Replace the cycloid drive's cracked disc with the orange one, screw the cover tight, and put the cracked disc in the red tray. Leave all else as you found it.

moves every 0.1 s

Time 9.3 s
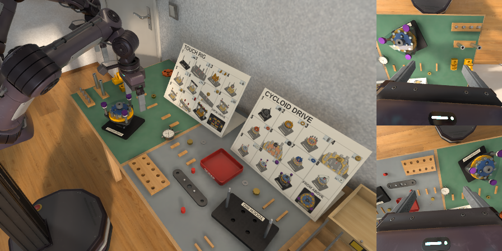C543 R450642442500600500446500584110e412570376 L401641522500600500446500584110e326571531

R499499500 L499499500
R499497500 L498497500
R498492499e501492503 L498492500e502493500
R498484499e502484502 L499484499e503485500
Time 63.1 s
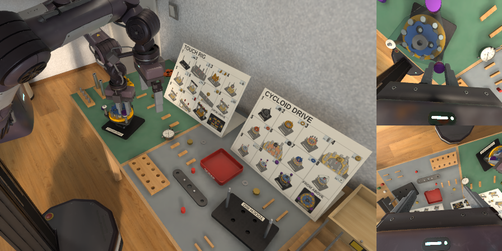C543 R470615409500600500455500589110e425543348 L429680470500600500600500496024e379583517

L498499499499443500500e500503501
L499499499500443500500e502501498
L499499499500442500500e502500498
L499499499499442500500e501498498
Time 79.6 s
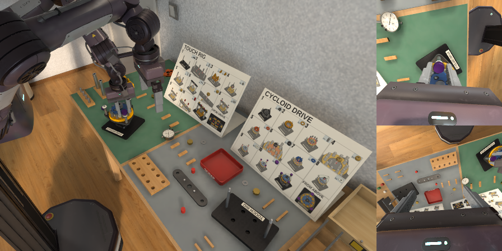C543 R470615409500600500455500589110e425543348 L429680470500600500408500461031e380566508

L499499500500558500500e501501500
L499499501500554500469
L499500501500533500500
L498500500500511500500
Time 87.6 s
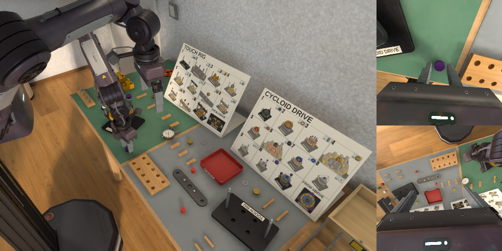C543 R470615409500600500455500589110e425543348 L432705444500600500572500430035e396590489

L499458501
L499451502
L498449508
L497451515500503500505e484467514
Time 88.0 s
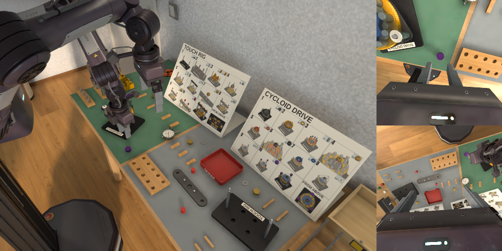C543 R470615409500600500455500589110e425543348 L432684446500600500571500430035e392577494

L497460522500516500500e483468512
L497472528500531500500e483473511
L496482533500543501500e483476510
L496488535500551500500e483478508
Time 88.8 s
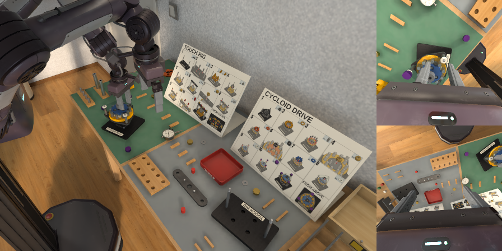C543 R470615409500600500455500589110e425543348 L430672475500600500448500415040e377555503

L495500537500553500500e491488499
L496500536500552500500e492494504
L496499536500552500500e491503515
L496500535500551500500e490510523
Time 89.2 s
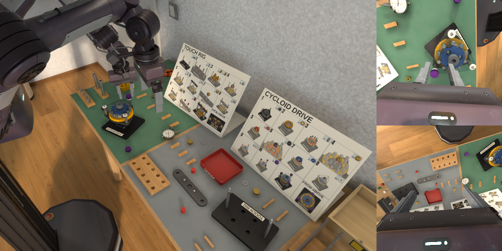C543 R470615409500600500455500589110e425543348 L429672491500600500402500478040e372552506

L496503530500544500500e493512521
L497506524500534500500e497513516
L498505514500520500500e500509508
L499502504500508500500e501504502
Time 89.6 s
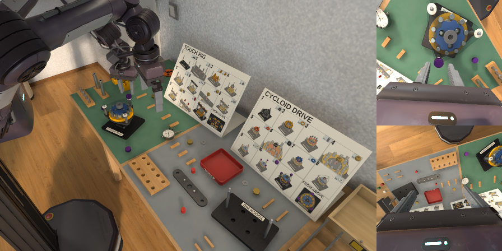C543 R470615409500600500455500589110e425543348 L428674500500600499402500521040e369556513

hold
hold
hold
hold
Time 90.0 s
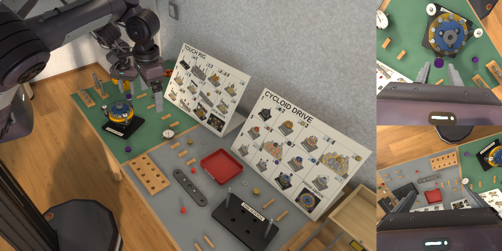C543 R470615409500600500455500589110e425543348 L428674499500600500402500521040e369556513

L499505500
L499511499501500499500e506512505
L499513499e506515507
L499512500e505514506
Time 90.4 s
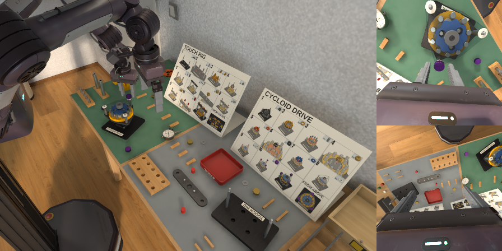C543 R470615409500600500455500589110e425543348 L428679499500600500402500521040e370560515

L499507500
L498502500
hold
L499499499500500500460
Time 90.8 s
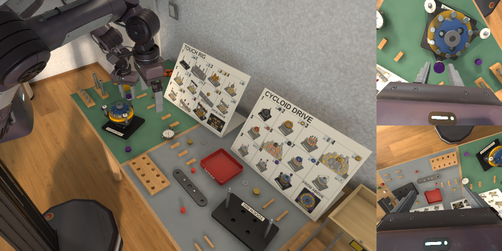C543 R470615409500600500455500589110e425543348 L428680499500600500402500521040e371562516

hold
hold
hold
hold
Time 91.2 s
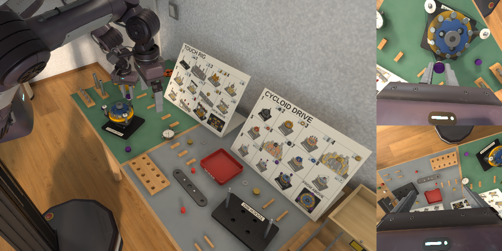C543 R470615409500600500455500589110e425543348 L428680499500600500402500521025e371562515

hold
hold
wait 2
L499500500500475499500e495522518
L500500499500451499500e490545533
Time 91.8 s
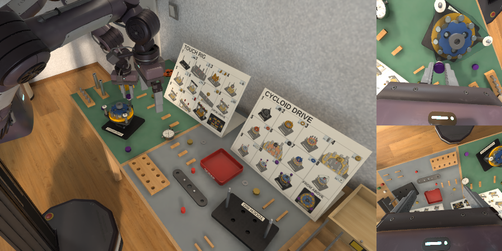C543 R470615409500600500455500589110e425543348 L428680499500600501400500496024e370565519

L499499500499443499500e491542527
L499499500499442499500
L499499500499442499500
L498499500500442499500
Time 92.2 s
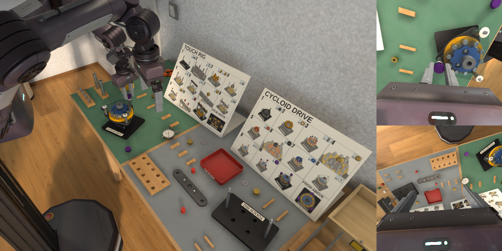C543 R470615409500600500455500589110e425543348 L429680499500600500440500420024e367578527

L498499500500442500500e500511503
L498499500500443500500
L498499499500443500500e501510502
L498499499500442500500
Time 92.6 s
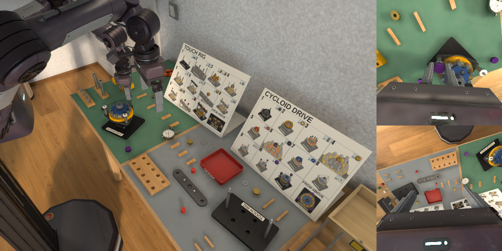C543 R470615409500600500455500589110e425543348 L429680500500600501523500403024e366583529

L498499499500442499500e501508501
L498499499500443499500e502502499
L498499499499443500500e502502499
L498499498499442500500e503500498
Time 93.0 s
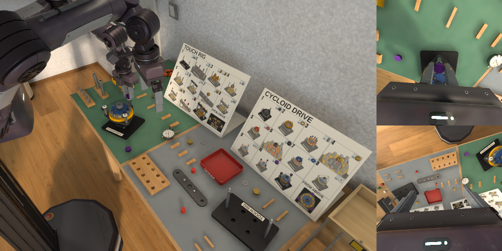C543 R470615409500600500455500589110e425543348 L429680500500600501590500456024e366585529

L498499498499442499500e503501498
L499499498499443499500e501499499
L499499498499443499500e501500499
L499499498500443499500
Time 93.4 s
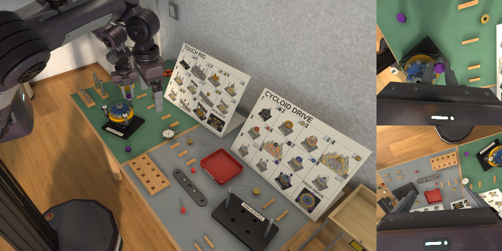C543 R470615409500600500455500589110e425544348 L428680500500600500591500541024e366584529

L499499498500443499500e501503500
L499499498500443499500e502496498
L500499498500443499500
L500499499500442499500e502501499
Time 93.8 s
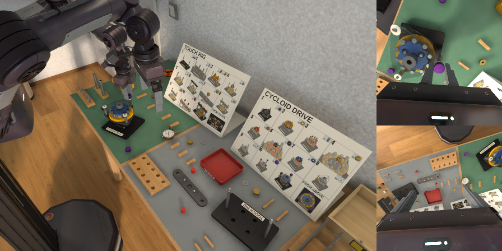C543 R470615409500600500455500589110e425544348 L428680500500600500527500596024e366585529

L500499499500442499500e502500499
L500499499500447499514
L500499499500467499507
hold
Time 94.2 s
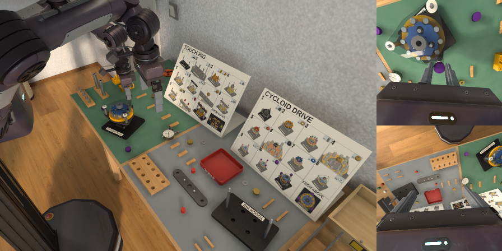C543 R470615409500600500455500589110e425543348 L428680499500600500466500594034e366587530

L500500500500498500500
L499500500
hold
hold
hold
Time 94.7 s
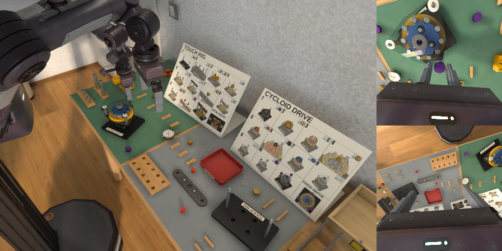C543 R470615409500600500455500589110e425543348 L429680499500600500465500594031e366587530

L498499500500525499500e501493498
L499499499500549500500
L499499499500557500500
L499499500500557500500e504489495
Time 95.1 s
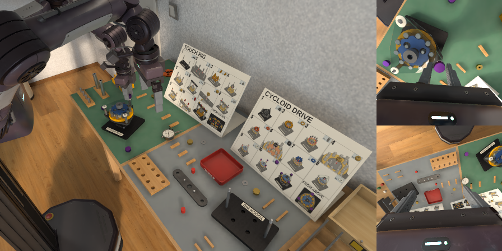C543 R470615409500600500455500589110e425543348 L429680499500600500534500594031e366583529

L498500500500557500500
L499499500501557500500
L498499500501558500500e504486493
L499499499500558500500
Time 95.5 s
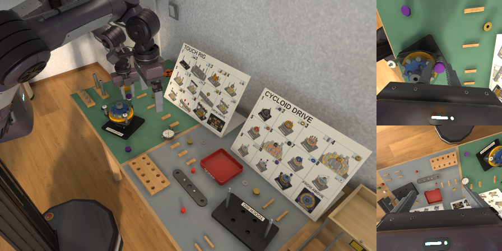C543 R470615409500600500455500589110e425543348 L428680499500600500594499534031e367578527

L499499499500557500500
L499499500500557500500e503497497
L499499500500558500500e502503500
L499500500500557500500
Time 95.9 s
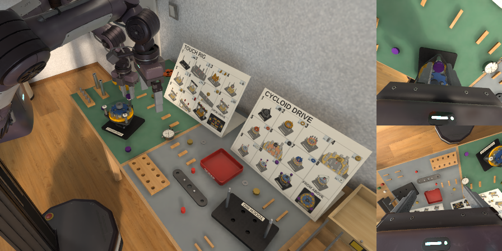C543 R470615409500600500455500589110e425543348 L429680499500600500591500459031e367575526

L498500500501557500500e502502499
L498499500501558500500
L499499500500558500500e501503500
L499499499500557500500
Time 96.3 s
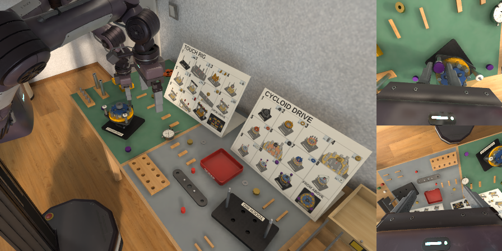C543 R470615409500600500455500589110e425543348 L429680499500600500516500401031e367575525

L499500500500557500500e501501500
L499499500500557500500e501501500
L499499500500557500500e502504500
L499499500500558500500
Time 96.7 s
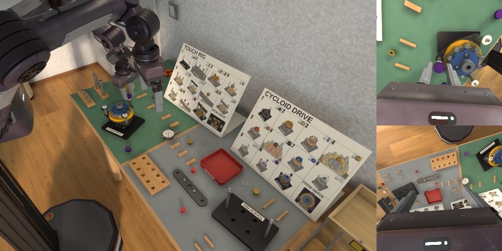C543 R470615409500600500455500589110e425543348 L429680499500600500434500424031e367575526

L499500500500557500500e502501499
L499499499500557500500e502504500
L498499500500558500500
L498499500501554500469e503495496
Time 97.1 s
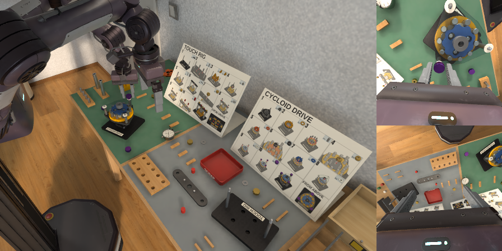C543 R470615409500600500455500589110e425543348 L428680500500600500400500502031e367575525

L499499499500533500500
L499500500500511500500
hold
hold
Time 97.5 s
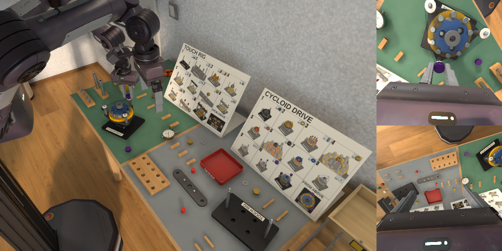C543 R470615409500600500455500589110e425543348 L428680499500600500402500521025e368574525

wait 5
L500499499
hold
hold
L500499499500476500500
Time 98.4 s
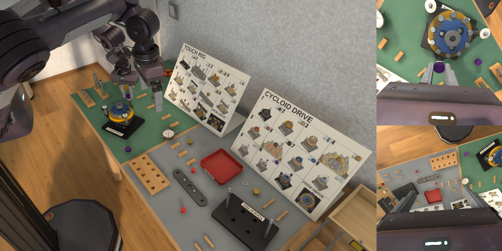C543 R470615409500600500455500589110e425543348 L428680499500600500401500516024e368574525

L500499499500451500500
L500499499500443500500
L499499499500442499500
L499499499499442499500e499512504
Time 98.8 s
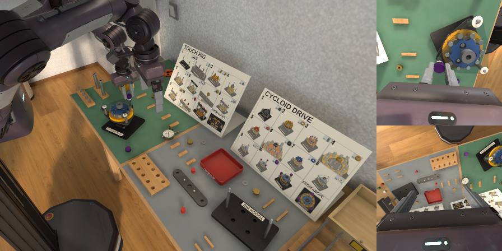C543 R470615409500600500455500589110e425543348 L429680499500600500424500435024e367580527

L499499499499442499500
L499499499500442499500
L499499499500443499500
L499499499500443499500e501503500
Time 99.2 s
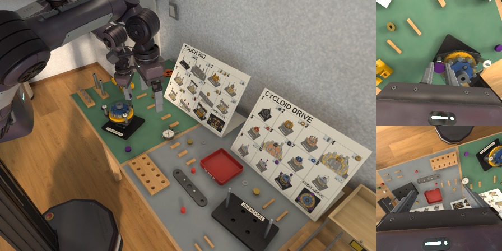C543 R470615409500600500455500589110e425543348 L429680499500600500501500400024e366585529

L499499499500442500500e503500498
L499499499500442500500e502501499
L499499499500443499500e502501499
L499499498500443499500e502502499
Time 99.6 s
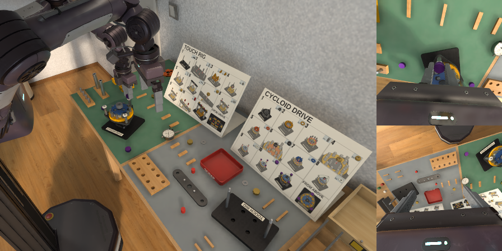C543 R470615409500600500455500589110e425543348 L429680500500600501578500437024e366584529

L499499498499442499500e502499498
L499499498499443499500
L499499498499443499500e502501499
L500499498499442499500
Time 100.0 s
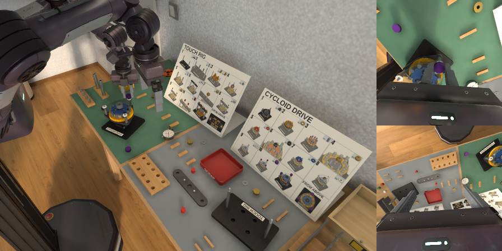C543 R470614409500600500455500589110e425543348 L428680500500600500600500508024e366584529

L500499498500442499500e502501499
L500499498500443499500e502498498
L500499498500443499500e502498498
L500499498500442499500e502501499
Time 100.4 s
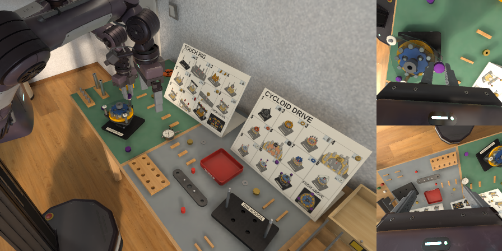C543 R470615409500600500455500589110e425544348 L428680500500600500548500588024e366584529

L500499498500442499500e501502500
L500499499500443499500e501499499
L500499499500447499514
L500499499500467499507
